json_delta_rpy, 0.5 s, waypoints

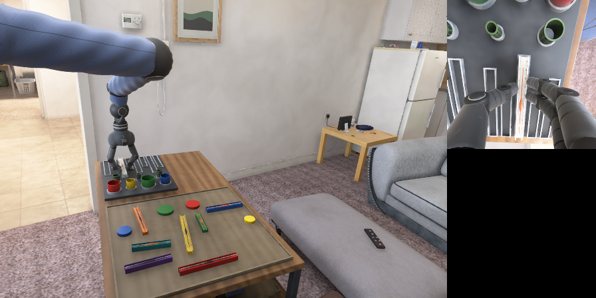R 809 51 45, -1 0 -100, -80 60 0, 14, tips 0 -18 176, 15 18 177, -15 19 178. Base. Camera -41 -923 616, 82 45 -35, 49 -87 5

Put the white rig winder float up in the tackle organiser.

{"arm": {"position": {"x": 0.9, "y": 1.3, "z": 1.3}, "grip": 0.11, "thumb": {"thumb_x": 0.0, "thumb_y": -2.5, "thumb_z": 0.2}, "index": {"index_x": 0.0, "index_y": 2.4, "index_z": 0.3}, "middle": {"middle_x": 0.0, "middle_y": 2.3, "middle_z": 0.4}}, "base": {"forward": 0.0, "left": 0.1, "turn_left": 0.0}}
